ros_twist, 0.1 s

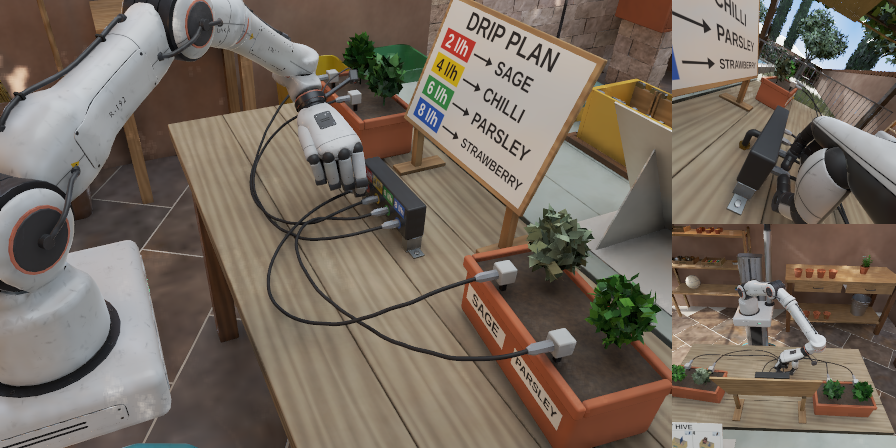R 612 303 43, 15 -22 -96, -5 -97 22, 0, tips 23 52 154, 26 79 157, 9 64 89, -15 61 80, -31 59 72. Base. Camera 210 -583 683, 30 75 -59, 93 -38 0

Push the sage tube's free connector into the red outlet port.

twist: {linear: {x: 0.022, y: 0.003, z: 0.005}, angular: {x: -0.20, y: 0.04, z: -0.08}}
gripper: {position: 0.000}
thumb: {thumb_x: 0.000, thumb_y: 0.000, thumb_z: 0.000}
index: {index_x: 0.000, index_y: 0.000, index_z: 0.000}
middle: {middle_x: 0.000, middle_y: 0.000, middle_z: 0.000}
ring: {ring_x: 0.000, ring_y: 0.000, ring_z: 0.000}
little: {little_x: 0.000, little_y: 0.000, little_z: 0.000}
cmd_vel: {linear: {x: 0.000, y: 0.000}, angular: {z: 0.00}}
